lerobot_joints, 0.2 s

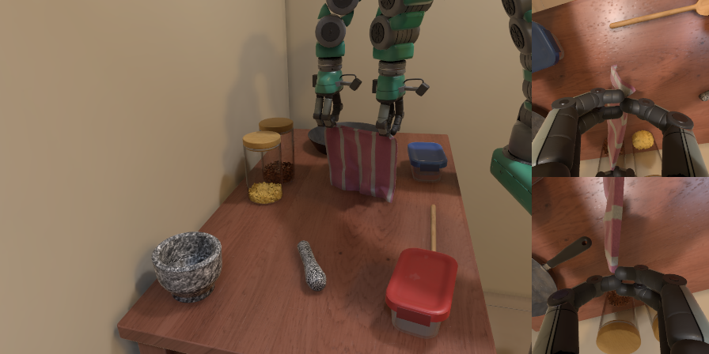R joints 1 8 2 24 -4 20 -63, 577 -242 192, 0 0 -100, 47 88 0, 0, tips 0 -8 129, 12 2 130, -12 1 130. L joints -65 8 20 21 -38 23 -56, 439 -171 188, 0 0 -100, 46 89 0, 0, tips 0 8 129, 12 -3 130, -12 -4 130. Camera 607 798 520, 13 -90 -41, -99 -11 -6
{"right_j1.pos": 1.1, "right_j2.pos": 8.0, "right_j3.pos": 2.1, "right_j4.pos": 23.8, "right_j5.pos": -4.5, "right_j6.pos": 20.3, "right_j7.pos": -62.9, "right_grip.pos": 0, "right_thumb_x.pos": 0.0, "right_thumb_y.pos": -8.0, "right_thumb_z.pos": 129.1, "right_index_x.pos": 11.5, "right_index_y.pos": 1.7, "right_index_z.pos": 130.3, "right_middle_x.pos": -11.5, "right_middle_y.pos": 1.1, "right_middle_z.pos": 130.0, "left_j1.pos": -64.6, "left_j2.pos": 7.8, "left_j3.pos": 19.7, "left_j4.pos": 21.3, "left_j5.pos": -38.1, "left_j6.pos": 23.4, "left_j7.pos": -56.2, "left_grip.pos": 0, "left_thumb_x.pos": 0.0, "left_thumb_y.pos": 8.1, "left_thumb_z.pos": 129.3, "left_index_x.pos": 11.5, "left_index_y.pos": -3.4, "left_index_z.pos": 129.8, "left_middle_x.pos": -11.5, "left_middle_y.pos": -4.0, "left_middle_z.pos": 130.0}

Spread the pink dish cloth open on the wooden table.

{"right_j1.pos": -2.2, "right_j2.pos": 9.3, "right_j3.pos": 1.1, "right_j4.pos": 23.2, "right_j5.pos": -2.2, "right_j6.pos": 19.7, "right_j7.pos": -60.0, "right_grip.pos": 0, "right_thumb_x.pos": 0.0, "right_thumb_y.pos": -2.2, "right_thumb_z.pos": 125.6, "right_index_x.pos": 11.5, "right_index_y.pos": -3.5, "right_index_z.pos": 127.2, "right_middle_x.pos": -11.5, "right_middle_y.pos": -3.5, "right_middle_z.pos": 127.1, "left_j1.pos": -60.0, "left_j2.pos": 7.4, "left_j3.pos": 21.5, "left_j4.pos": 22.5, "left_j5.pos": -42.8, "left_j6.pos": 22.6, "left_j7.pos": -57.6, "left_grip.pos": 0, "left_thumb_x.pos": 0.0, "left_thumb_y.pos": 1.9, "left_thumb_z.pos": 125.4, "left_index_x.pos": 11.5, "left_index_y.pos": 0.8, "left_index_z.pos": 127.7, "left_middle_x.pos": -11.5, "left_middle_y.pos": 1.0, "left_middle_z.pos": 127.2}
